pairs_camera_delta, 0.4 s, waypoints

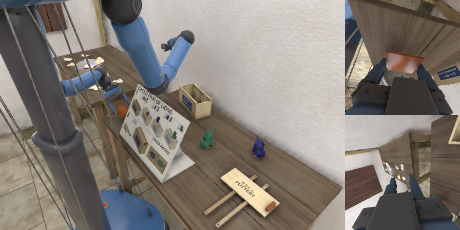R -23 -355 1310, -42 9 90, 38 92 8, 36. L -298 -46 1335, 50 83 26, 72 -56 40, 85. Base. Camera 803, -2 -82 -57

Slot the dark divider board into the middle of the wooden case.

R: position x=-41 y=+37 z=+11 rotation rx=+8.2 ry=-16.7 rz=-17.4 | L: position x=+20 y=-92 z=+27 rotation rx=+10.7 ry=-4.0 rz=-22.7 grip=-10 | base forward=+0 left=+0 turn_left=+0.0
